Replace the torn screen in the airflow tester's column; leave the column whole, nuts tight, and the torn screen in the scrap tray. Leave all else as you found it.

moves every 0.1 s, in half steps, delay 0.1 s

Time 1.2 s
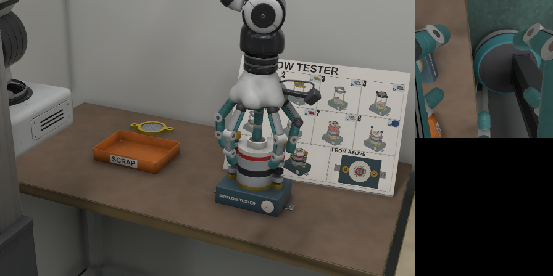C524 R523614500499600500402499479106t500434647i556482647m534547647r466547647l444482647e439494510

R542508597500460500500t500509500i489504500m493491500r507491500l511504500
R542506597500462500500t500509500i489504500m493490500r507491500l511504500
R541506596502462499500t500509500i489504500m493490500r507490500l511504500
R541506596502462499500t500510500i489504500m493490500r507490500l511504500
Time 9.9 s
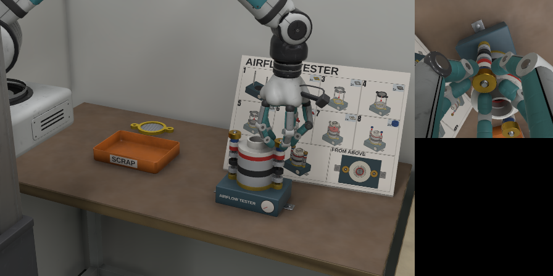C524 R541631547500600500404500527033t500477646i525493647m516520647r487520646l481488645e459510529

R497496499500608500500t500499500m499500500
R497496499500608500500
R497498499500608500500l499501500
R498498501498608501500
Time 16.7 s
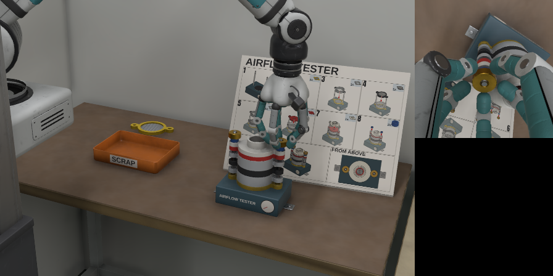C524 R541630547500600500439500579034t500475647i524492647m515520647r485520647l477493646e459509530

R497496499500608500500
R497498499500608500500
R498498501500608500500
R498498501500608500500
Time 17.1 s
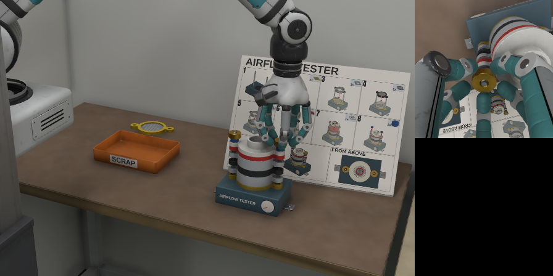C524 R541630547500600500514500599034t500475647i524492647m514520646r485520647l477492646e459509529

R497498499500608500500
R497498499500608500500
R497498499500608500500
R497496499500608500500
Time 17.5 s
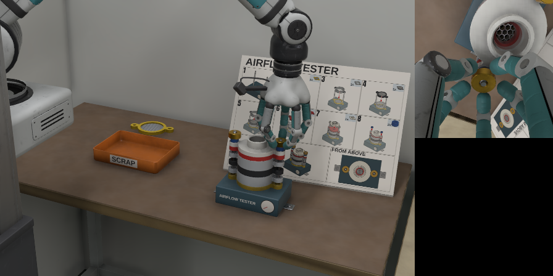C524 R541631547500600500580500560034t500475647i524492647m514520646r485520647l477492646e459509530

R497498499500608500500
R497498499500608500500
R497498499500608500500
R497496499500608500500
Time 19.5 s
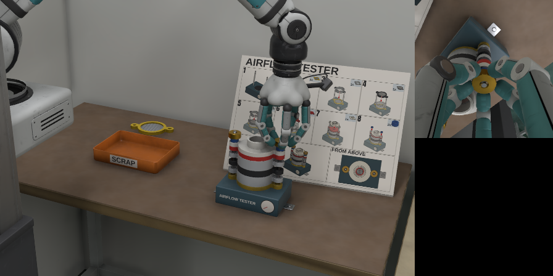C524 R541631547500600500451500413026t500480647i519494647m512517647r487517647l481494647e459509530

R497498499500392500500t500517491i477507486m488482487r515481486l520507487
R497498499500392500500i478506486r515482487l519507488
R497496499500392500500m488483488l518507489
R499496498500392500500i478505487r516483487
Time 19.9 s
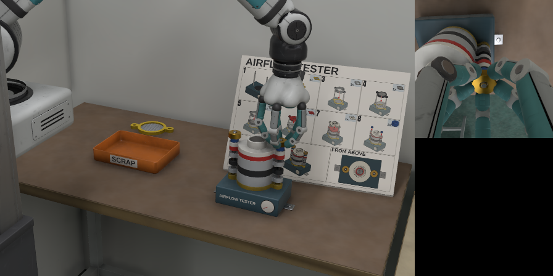C524 R540631547500600500527500404022t500482647i518495647m511516646r487515647l482494646e459509530

R499496498500392500500
R499496498500390500500
R499496498500390500500
R499496498500392500500
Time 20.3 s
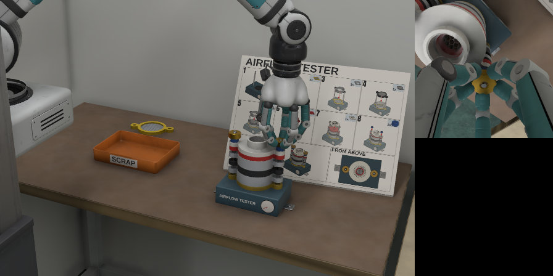C524 R540631547500600500588500453022t500482647i518495647m511516646r487515647l482494646e459509530

R500496500502392499500
R500496500502392499500
R500496500500392500500
R500496500500392500500i478504487m489483489r517484487l518508489
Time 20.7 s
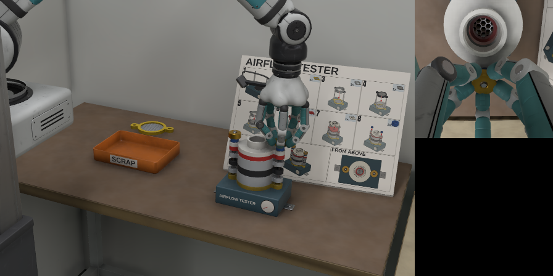C524 R540631547500600500595500530022t500482647i518495647m511516646r487515647l482494646e459509529

R500496500500392500500
R500496500500392500500
R498496501499392498500
R498496501502392499500
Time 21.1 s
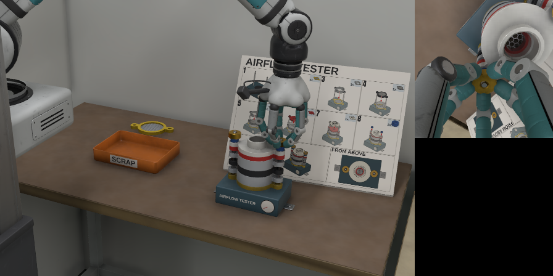C524 R540631547499600500545501589022t500482647i518494647m512515646r489515647l483494645e459510530

R498496501502390499500m487484488l518506489
R498496501500390500500
R498496501499392498500
R498496501500392500500
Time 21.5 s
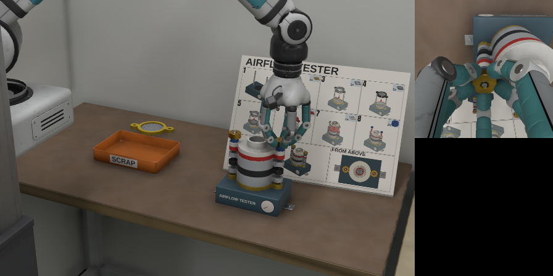C524 R541631547500600500467500595022t500482647i518494647m512515646r489516647l483494645e459509529

R498496501500392500500
R498496501502392499500t500510495i486503492m491490493r509490493l511504494
R496496501502392499500t500502499i497501499m498498499r502498499l502501499
R497496499500404500500t500499500i501500500m500501500r500501500l499500500
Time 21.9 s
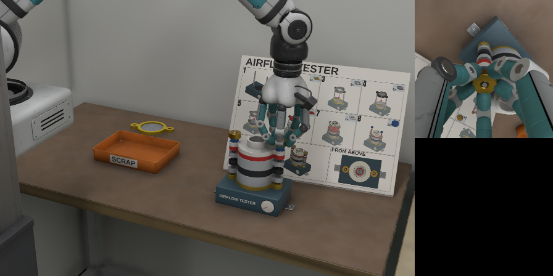C524 R541631547500600500410500543022t500482647i518494647m512516646r489516647l483494645e459510530

R497498499500444500500
Rt500499499m501500499r500500499l499500499
Ri500499499m501500499r500500499
Rt500496500i503498500m503502500r498503500l496499500
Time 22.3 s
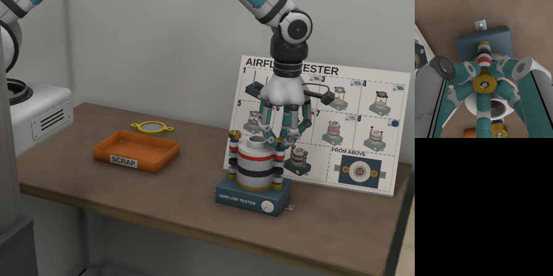C524 R541630547500600500400500500026t500480647i520495647m513518647r487517647l481494646e459510530

Rt500496500i504497500m503503500r498504500
Rm502502500
R497498499500516500500i502499500m500501500r499501500
R497498499500556500500
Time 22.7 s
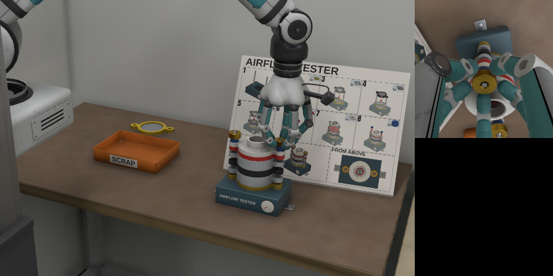C524 R541631547500600500400500500033t500476647i523492647m515520646r485520647l478493646e459510530

R497496499499592498500
R496496499499606498500r501500500l500500501
R496498501500608500500
R498498501500608500500
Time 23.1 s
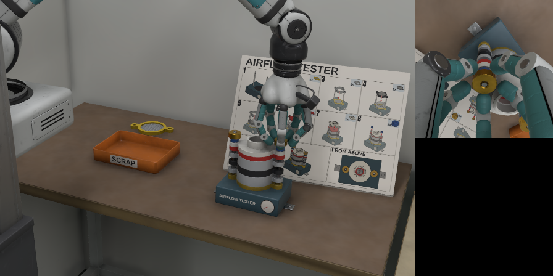C524 R541630547500600500416500554034t500476646i524492647m515520646r485520647l477492646e459509530

R499498498500608500500
R497498499500608500500
R497498499500608500500i499500500
R497498499500608500500
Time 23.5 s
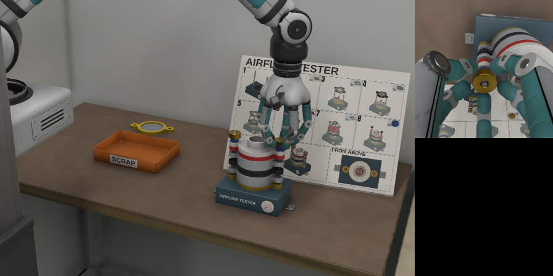C524 R541631547500600500480500598034t500476646i524492647m515520646r486520647l477492647e459509530

R497498499500608500500
R497498499500608500500
R497498499500608500500
R497496499500608500500
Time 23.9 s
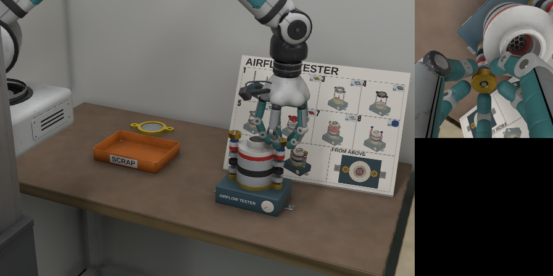C524 R541631547500600500556500583034t500476646i523492647m515520646r486520647l477492647e459509530

R497496499500608500500
R498498501500608500500
R498498501500608500500
R497498499500608500500
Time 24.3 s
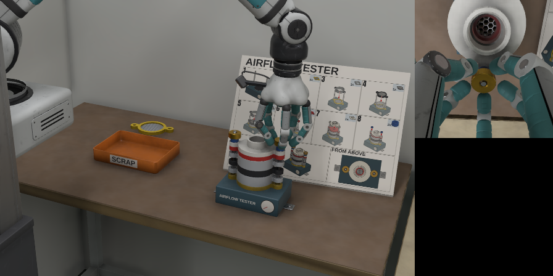C524 R541631547500600500598500518034t500476646i523492647m515520646r486520647l477492647e459509530

R497496499499608498500
R497498499499610498500
R497498499500608500500
R497498499500608500500
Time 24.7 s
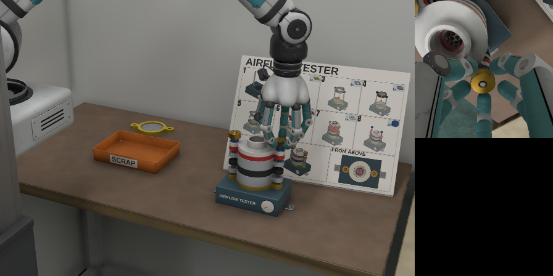C524 R541630547500600500581500442034t500476646i523492647m515520646r486520647l477492647e459509530

R497498499500608500500
R496498499500608500500
R497498499500608500500
R497496499499608498500
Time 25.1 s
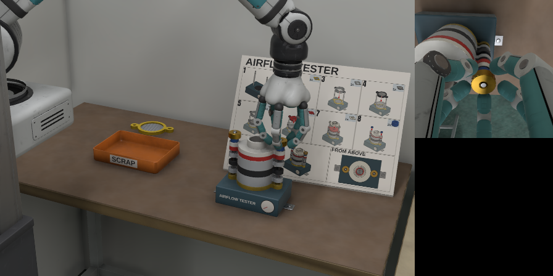C524 R540631547500600500516500401034t500476646i523492647m515520646r486520647l477492647e459510530

R497498499499608498500
R497498499500608500500t500501501i497501500r501498500l502501500
R497498499500608500500t500505501i494502500m497497501r503495500l505502500
R497496499500598500500t500505500l505502500
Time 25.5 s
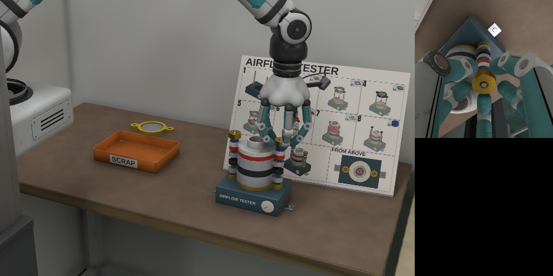C524 R540631547500600500440500420033t500476647i523492647m515520646r486520647l477493647e459509530

R498496501500528500500t500507499i494502499m497496500r503495500l506502500
R498498501500446500500t500507499i498501499m496495499r500499499l504501499
R497498499500402500500t500501499m498497499r500499499l501500499
R497498499502392499500t500505497i490503495m495492496r506492495l509503495
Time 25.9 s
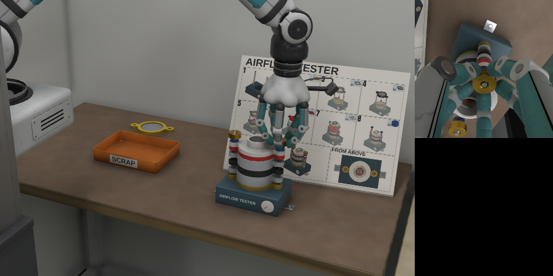C524 R541630547499600500425500434025t500481647i519494648m512517647r487517648l481494648e459510530

R497498499502392499500t500510494i482505491m491486491r512485491l517506491
R497498499500392500500t500516491i477507486m488481486r515481486l523509486
R497496499499392498500r515482487
R497496499500392500500m489482488r514482487
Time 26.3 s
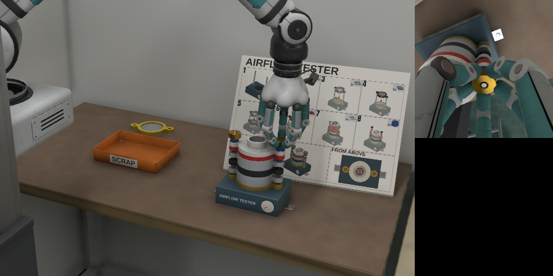C524 R541631547500600500494500400022t500482646i517494647m511516646r488516647l482493647e459510530

R497496499500392500500i479507487l521510486
R497496499502392499500
R499496498502392499500
R499496498500392500500
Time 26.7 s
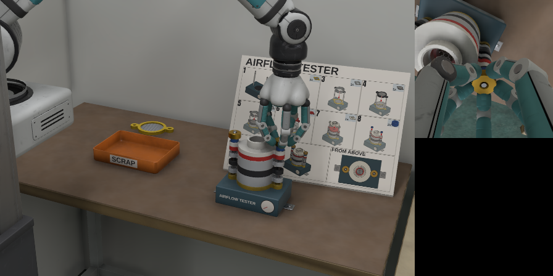C524 R540631547500600500567500426022t500482646i517494647m511516646r489516646l482494647e459509530

R499496498500390500500
R500496500500390500500
R500496500500392500500
R500496500502392499500
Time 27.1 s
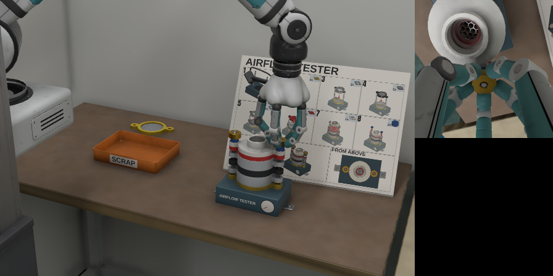C524 R540631547499600500600501497022t500482646i517494647m511516646r489516646l482494647e459509530

R500496500502392499500
R500496500499392498500m489482488l520511487
R500496500499392498500
R500496500500392500500
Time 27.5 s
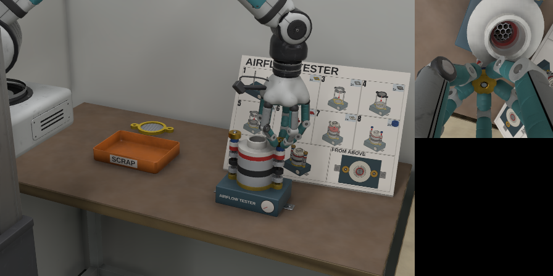C524 R540631547500600500573500569022t500482646i517493647m511516646r489516646l482494647e459509530

R500496500500392500500
R498496501500390500500
R498496501502390499500
R498496501502392499500
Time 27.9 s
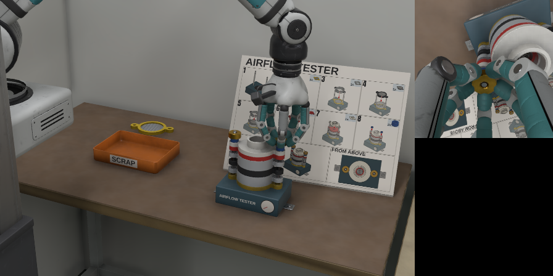C524 R540630547500600500501500600022t500482646i517493647m511516646r489516646l482494647e459509530

R498496501500392500500
R498496501500392500500
R498496501500392500500t500514492i480508487m489483488r511482488
R498496501500392500500t500507497i490504495m494491495r506491495l510505495
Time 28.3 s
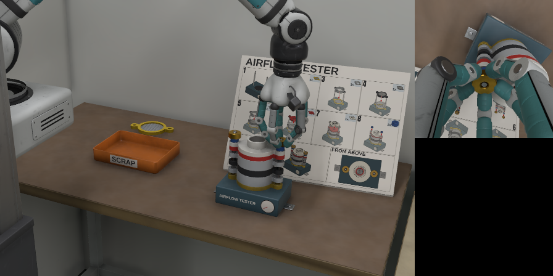C524 R541630547500600500429500571022t500482646i517493647m511516646r489516646l482495647e459509529

R496496501500392500500t500499500i499500500m500499500r500499500l500500501
Ri500499500m500501500r500501500l499500500
R497498499502522499500i500500499r500501500
R497498499502584499500t500500499i500500499m500500499r500501499l499500499
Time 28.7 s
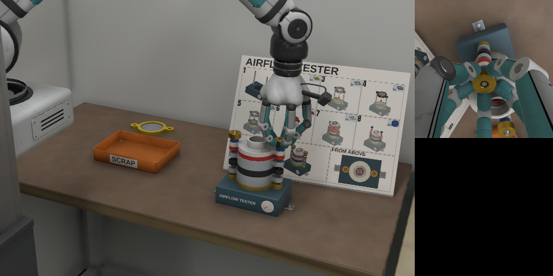C524 R541630547500600500401500511025t500480647i519493648m512517647r488517647l481493648e459509530

R497498499500606500500t500499499i501500499m501501499r499501499l499500499
R496498499498608501500t500496499i504499499m502503499r497503499l496498499
R496498501500608500500t500495500m502504500l496499500
R498498501500608500500t500497500m501502500r498501500
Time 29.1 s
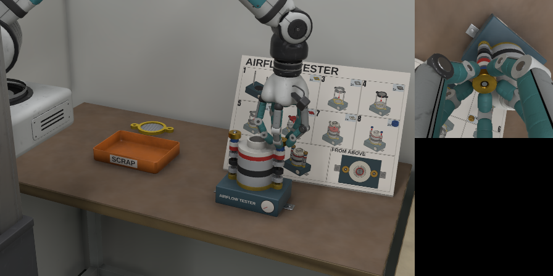C524 R541630547500600500430500572028t500479646i520492647m514518646r488519646l480494646e459509529

R497498499500608500500i502500500
R497498499500606500500
R497496499500606500500i500501500l500499500
R497498499500608500500
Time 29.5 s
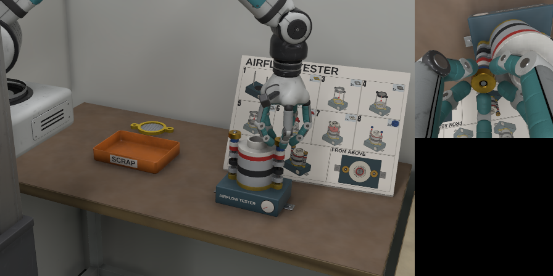C524 R540630547500600500502500600034t500476646i524491646m515520646r486520646l477493647e459509530

R497498499500608500500
R497498499500606500500
R497498499500606500500
R497498499500608500500
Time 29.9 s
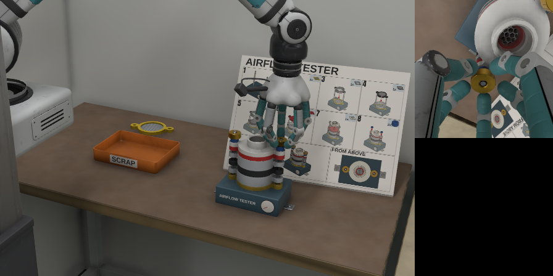C524 R540630547500600500572500569034t500476646i523492646m515520646r486520646l477492647e459509529

R497498499500608500500
R497498499500606500500
R497498499500606500500
R497496499500608500500
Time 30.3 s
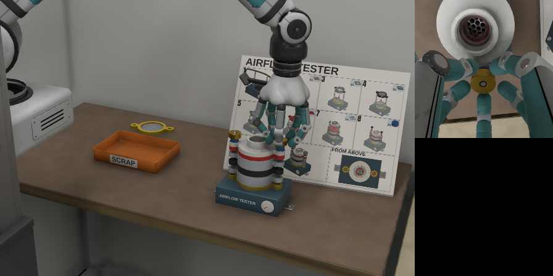C524 R540630547500600500600500497034t500476646i523492646m515520646r486520646l477492647e459509529

R497496499500608500500
R497498499500608500500
R497498499500606500500
R497498499500606500500
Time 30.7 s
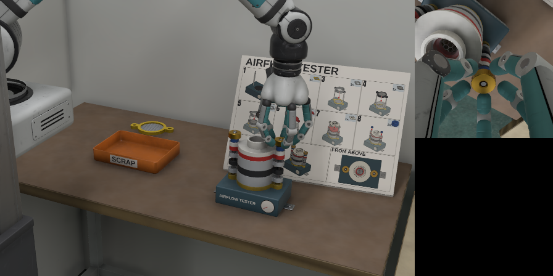C524 R540630547500600500568500427034t500476646i523492646m515520646r486520646l477492647e459509529

R497498499500608500500t500502500i498501500m499498500r501498500l503501500
R497498499500608500500t500504500i496502500m497496500r502497500l505502500
R497496499499590498500r502497500
R498496501499550498500t500504501i496501500m497496500r502497500l505502500
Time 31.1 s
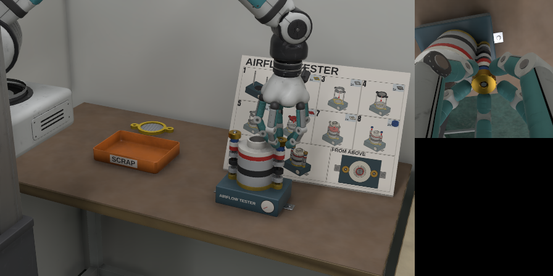C524 R540630547500600500496500400030t500477646i522493646m514519646r486519646l479493647e459509529

R498498501500516500500t500504500i496501500m497496500r502497500l501500499
Rt500504500i495501500m500499500r501498500
Rt500502498i497501498m497496497r502497498l506501497
R497498499500482500500t500507496i490504494m493490493r507490494l515504493
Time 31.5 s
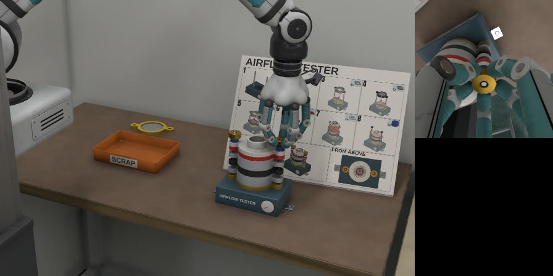C524 R541630547500600500474500404025t500481647i519494647m512517647r488517647l480494647e459509530

R497498499500442500500t500512493i483506489m488484489r511484489l521507489
R497498499500408500500t500510495i486504492m491487492r509488492l516506492
R497496499500396500500t500510495i486504492m491487492r509488492l516507491
R497496499502394499500t500512493i483505490m490485490r510486490l518508489
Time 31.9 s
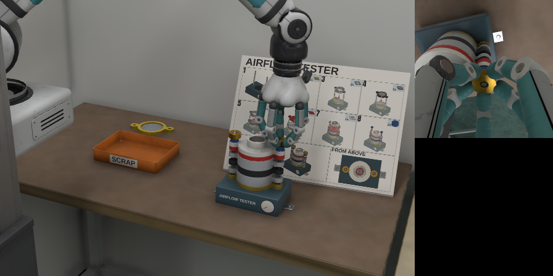C524 R540630547500600500511500401022t500481646i518494646m511516646r489516646l482494646e459509530

R497496499502392499500t500513493i482506489m489483489r511484489l520509488
R497496499500392500500t500514492i481506488m488482488l521509487
R500496500500392500500
R500496500500394500500r511484489
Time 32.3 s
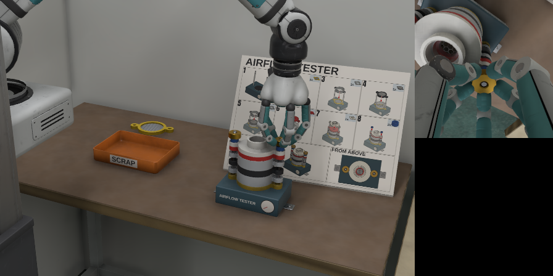C524 R540630547500600500578500438022t500482646i518494646m511516646r489516646l482494646e459509530

R499496498502394499500
R500496500502392499500
R500496500500392500500
R498496501499392498500
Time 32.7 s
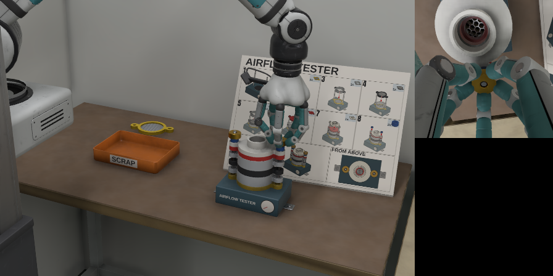C524 R540630547499600500599501511022t500482646i517494646m511516646r489516646l482494646e459509529

R498496501502392499500
R500496500502394499500
R500496500500394500500i482507489m489483489l520509488
R498496501500392500500
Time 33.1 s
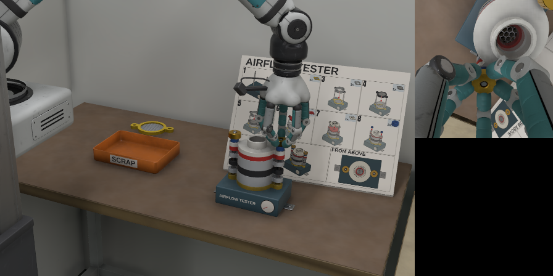C524 R540630547500600500562500578022t500482646i518494646m511515646r489515646l482494646e459509529

R498496501500392500500
R498496501502392499500
R498496501502392499500
R498496501500394500500
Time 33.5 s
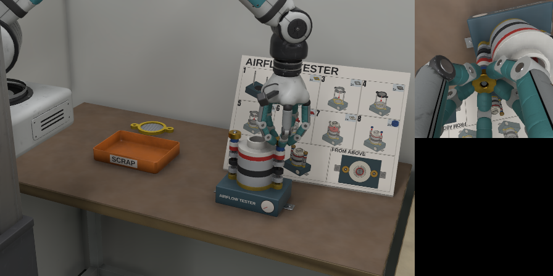C524 R540630547500600500488500599022t500482646i518494646m512515646r489516646l482494646e459509529

R498496501499394498500
R498498501500392500500
R497498499500392500500t500513493i481508488m488482488r510483489
R497496499500394500500
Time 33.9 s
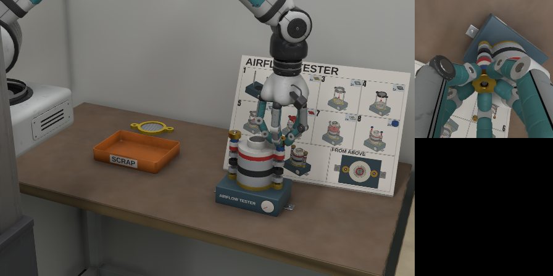C524 R541630547500600500421500561022t500482646i518494646m512515646r490516646l482495646e459509530

R497494499500404500500
R497492499500440500500
R496492499
hold
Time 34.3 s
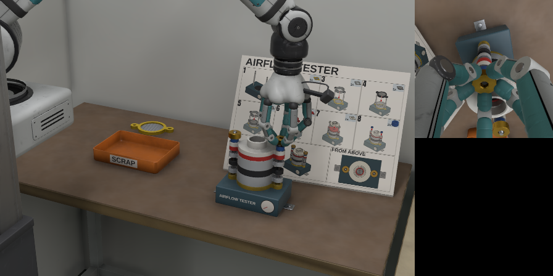C524 R541629547500600500400500501022t500482646i518494646m512515646r490516646l482495646e459509530

hold
R497496499i482509488m487483487r509482488
R497482499
R499468498502502499500
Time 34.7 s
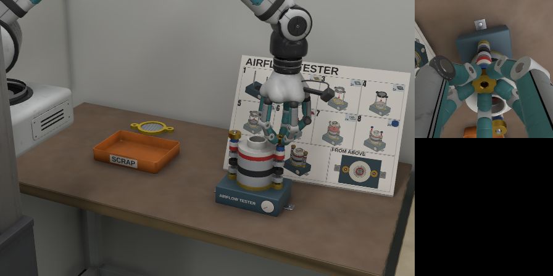C524 R540629547500600500400500500022t500482646i518494646m512515646r489516646l482495646e458509530

R508460499502512499500
R518466498500524500500
R537494495500546500500
R554526495500566500500i482508489m489482488l520509488
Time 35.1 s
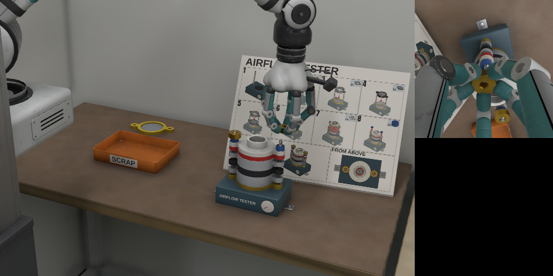C524 R543622547500600500400500509022t500482646i518495645m511516646r488515646l482494647e457507529

R568550494500582500500
R574560492500590500500
R572566493500590500500
R566572495499584498500
